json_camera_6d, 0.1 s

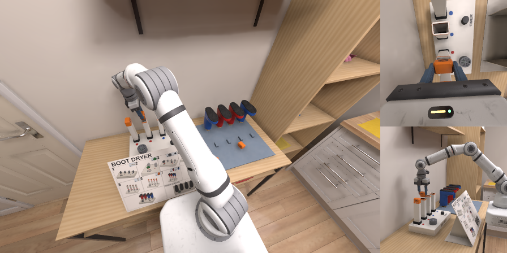R -294 -74 784, 14 64 75, 30 70 -65, 45. Base. Head -17 47. Camera 792, 0 -68 -73
{"arm": {"position": [-0.294, -0.074, 0.784], "rotation": [0.945, -0.313, 0.095, 0.297, 0.700, -0.650], "gripper": 0.045}, "base": [0.000, 0.000, 0.000], "head": [-0.297, 0.821]}

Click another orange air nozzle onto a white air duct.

{"arm": {"position": [-0.294, -0.072, 0.786], "rotation": [0.945, -0.313, 0.095, 0.297, 0.700, -0.650], "gripper": 0.032}, "base": [0.000, 0.000, 0.000], "head": [-0.296, 0.821]}
